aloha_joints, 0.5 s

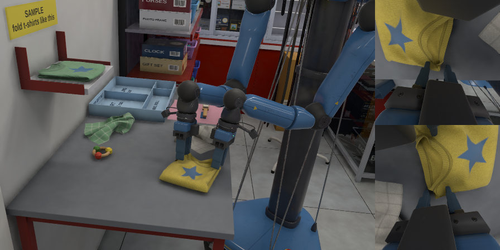R joints -4 11 98 7 -99 -103, 537 -157 845, 17 13 -98, 93 31 21, 41. L joints -36 14 94 -8 -97 -38, 488 -39 845, 23 0 -97, -93 -31 -22, 38. Torso joints 676. Base. Camera 1290 507 1443, -68 -59 -43, -68 73 7
[-0.622, 0.250, 1.641, -0.140, -1.701, -0.670, 0.40, -0.071, 0.198, 1.713, 0.120, -1.725, -1.799, 0.43, 0.676, 0.000, 0.000, 0.000]

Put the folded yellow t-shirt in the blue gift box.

[-0.621, 0.247, 1.624, -0.140, -1.679, -0.667, 0.40, -0.071, 0.193, 1.699, 0.119, -1.705, -1.801, 0.43, 0.676, 0.000, 0.000, 0.000]
